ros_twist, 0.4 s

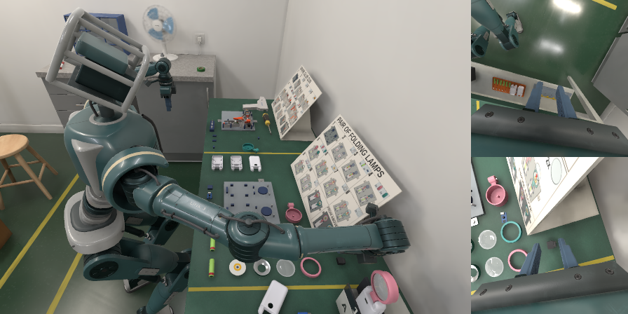R 505 -586 71, 23 34 -91, 83 -55 0, 35. L 330 409 122, 0 0 -100, 43 90 0, 27. Base. Camera 1 -741 695, 44 66 -61, 85 -52 4

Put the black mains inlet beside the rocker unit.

right_twist: {linear: {x: 0.000, y: 0.003, z: -0.033}, angular: {x: 0.00, y: 0.00, z: -0.02}}
right_gripper: {position: 0.035}
left_twist: {linear: {x: 0.000, y: 0.000, z: 0.000}, angular: {x: 0.00, y: 0.00, z: 0.00}}
left_gripper: {position: 0.027}
cmd_vel: {linear: {x: 0.000, y: 0.000}, angular: {z: 0.000}}
